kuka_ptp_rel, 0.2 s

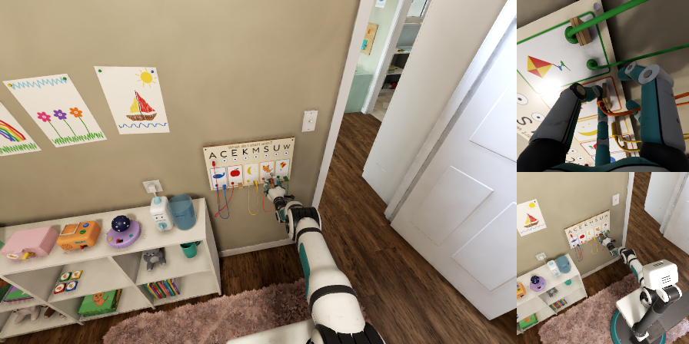R joints 9 96 47 -12 -54 -101, 926 -101 806, 100 0 0, 0 95 -31, 39, tips 0 -14 147, 47 -15 146, 29 40 146, -12 16 148, -50 -16 147. Torso joints 703. Base. Head -12 40. Camera 25 168 1668, 75 -16 -64, -21 -98 0

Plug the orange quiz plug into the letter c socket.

GRIP(21.5)
SET_thumb({thumb_x 0.0, thumb_y 4.4, thumb_z -2.0})
SET_ring({ring_x 1.3, ring_y -1.7, ring_z -0.8})
